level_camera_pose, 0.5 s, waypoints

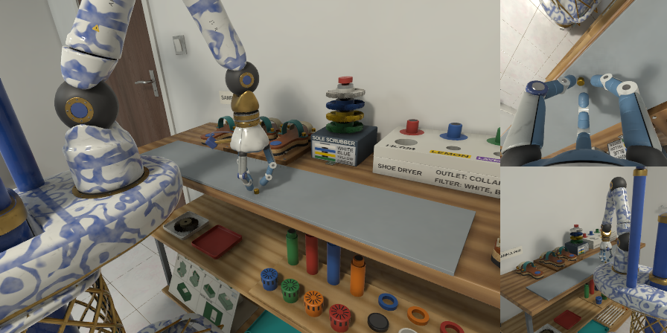R -25 330 667, 0 100 0, 45 0 90, 27, tips 0 -22 147, 18 11 147, -19 11 147. Base. Camera 370, -4 40 92, 99 10 0
R494583417500600500545500590027t500500500i500500500m500500500 B500500500

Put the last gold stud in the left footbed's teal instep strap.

R494587417500600500545500590027
